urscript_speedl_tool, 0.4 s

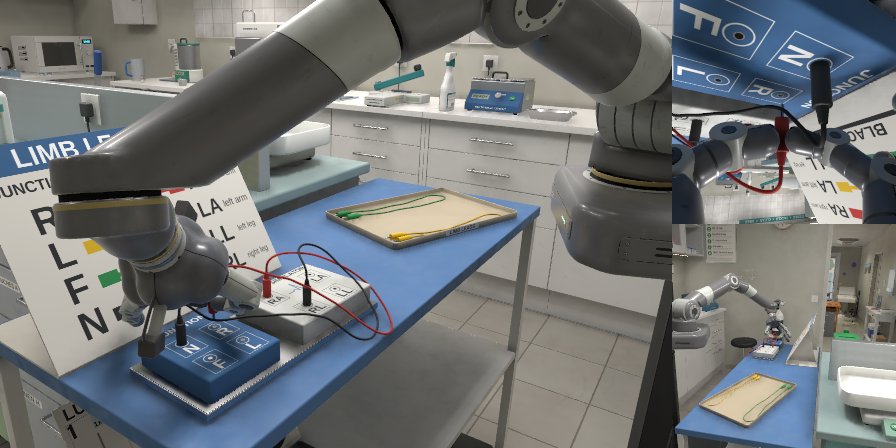R -157 328 636, 10 71 70, -99 -3 17, 4, tips 0 -16 159, 30 95 176, 0 11 162, -30 94 176. Base. Camera 409, 0 33 94, 100 -1 0

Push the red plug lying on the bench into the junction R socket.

speedl(in_tool([0.005, -0.003, -0.003, 0.00, 0.00, 0.00]), a=5)
rq_move(255)
set_thumb([0.000, 0.000, 0.000])
set_index([0.000, 0.000, 0.000])
set_middle([0.000, 0.000, 0.000])
set_ring([0.000, 0.000, 0.000])
set_base([0.000, 0.000, 0.000])
